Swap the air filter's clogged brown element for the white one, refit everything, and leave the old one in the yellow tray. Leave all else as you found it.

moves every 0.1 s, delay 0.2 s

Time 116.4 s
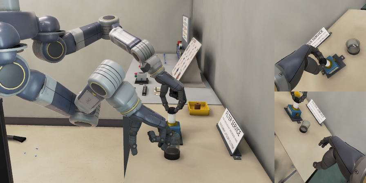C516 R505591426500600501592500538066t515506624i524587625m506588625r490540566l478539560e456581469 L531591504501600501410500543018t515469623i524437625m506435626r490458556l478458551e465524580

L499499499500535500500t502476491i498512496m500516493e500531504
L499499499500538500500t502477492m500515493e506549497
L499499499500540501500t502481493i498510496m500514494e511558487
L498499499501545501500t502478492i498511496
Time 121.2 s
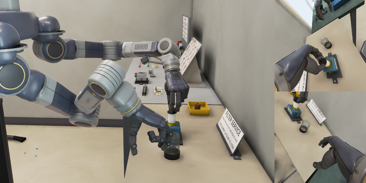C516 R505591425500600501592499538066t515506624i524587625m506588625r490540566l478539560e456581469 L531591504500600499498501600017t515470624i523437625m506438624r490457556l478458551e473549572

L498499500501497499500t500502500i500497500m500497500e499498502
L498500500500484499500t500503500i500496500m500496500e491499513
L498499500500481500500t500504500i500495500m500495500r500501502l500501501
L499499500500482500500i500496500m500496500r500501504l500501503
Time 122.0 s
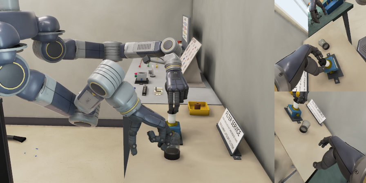C516 R505591425500600501592500538066t515506624i524587625m506588625r490540566l478539560e455581469 L531591504500600500486500599030t514476624i523431625m506431625r490460560l478460554e469549577

L499499499500469500500r500500502l500500502
L499499499501462499500r500500502
L498499499500460500500m500499501
L498499499499460500500
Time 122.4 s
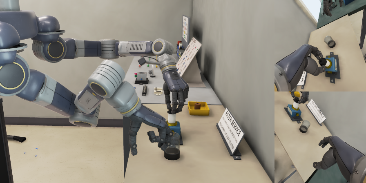C516 R505591426500600501592500538066t515506624i524587625m506588625r490540566l478539560e455581469 L531591504500600500448500586031t515476624i523430625m506431625r490460565l478461559e465544582

L499499499500459500500e506487496
L499499498500458500500
L500499498500457500500e519488481
L500499499500454500500
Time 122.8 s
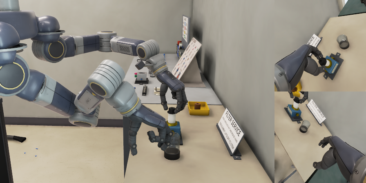C516 R505591426500600500592499538066t515506624i524587625m506588625r490540566l478539560e456581469 L530591504500600500409500542031t515476624i523430625m506430626r490460566l479461559e466538581

L500499499500450500500
L499500499500447500500e531498457
L499500499500445500500
L499499499501445500500e526501450
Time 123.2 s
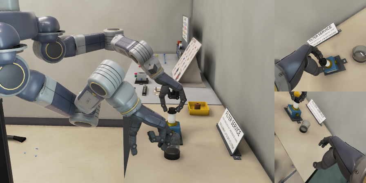C516 R505591425500600501592499538066t515506624i524587625m506588625r490540566l478539560e456581469 L531591504500600499404500473031t515476624i523430625m506430626r490460566l479461559e477535568

L498501499501446501500m500501500e521490450
L498500500501455501500t500496501i500505500m500506500e514479457
L498498500500467500500e507478470
L498499500500481500500t500496500i500505500m500506500e503486482
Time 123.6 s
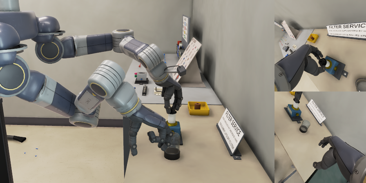C516 R505591425500600501592499538066t515506624i524587625m506588625r490540566l478539560e455581469 L531592504500600500452500412031t515476624i523431625m506431626r490460566l479461559e486530548

L499499500t500497499i500502500m500501499
Lt501488496i500505498m500506497r500500499l500500499
Lt502476492i499510497m500512495r500500497l500500497
Lt502479493i499508497m500511495l501500497
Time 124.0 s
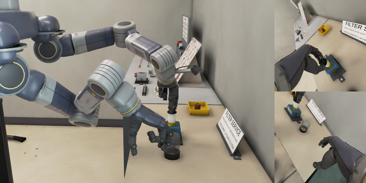C516 R505591425500600501592499538066t515506624i524587625m506588625r490540566l478539560e455581469 L531591504500600500474500404020t515471624i523437625m506435625r490460566l479461559e486527544

L499499499500505500500t503475491i498510497m499514494r500500497e498493502
L499499500499514500500t503471488i498512496m499516493r500500497l501499498e496484505
L500499500499528500500l500500498
L499499501500542500500t503475491i498514496m500509497r500500497l500500498
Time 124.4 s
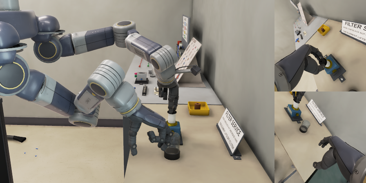C516 R505591425500600501592499538066t515506624i524587625m506588625r490540566l478539560e455581469 L531591504500600501468501405018t515469624i523437625m505435625r490460562l479460556e486523545

L500499501500551500500i498513496l500500498
L500500500500554500500t503474490i498514495r500499497l500499498
L499500500499554500500t503475490i498513495l500499498e474497546
L499500500499553500500t503477491i499511496m501507497
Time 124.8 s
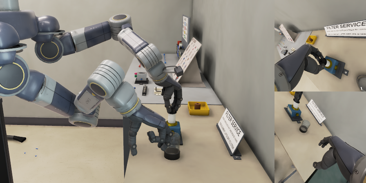C516 R505591425500600501592499538066t515506624i524587625m506588625r490540566l478539560e455581469 L531591504500600501412500452015t515469624i523437625m505440624r491460558l479460553e479520561

L499500500500549500500t502480493i499510497m501506498r499499499l500499499e473505538
L499500499500543500500t502482494m500505498l500499499
L499500499499540500500t502484495i498509497m500505498r499499499e483510521
L499500499499537500500t502486496m500504498r500498499
